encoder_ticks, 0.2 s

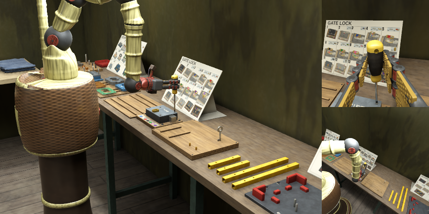R joints 27 27 49 106 125 81 -3, 587 -27 214, 86 48 -19, 49 -87 1, 32. Torso joints 410. Base. Camera -19 -1983 801, 25 91 -33, 96 -27 -1
2351,2360,2607,3255,3466,2966,2017,32,410,0,0,2048

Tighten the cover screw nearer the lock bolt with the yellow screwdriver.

2348,2346,2606,3267,3476,2965,2016,10,410,0,0,2048
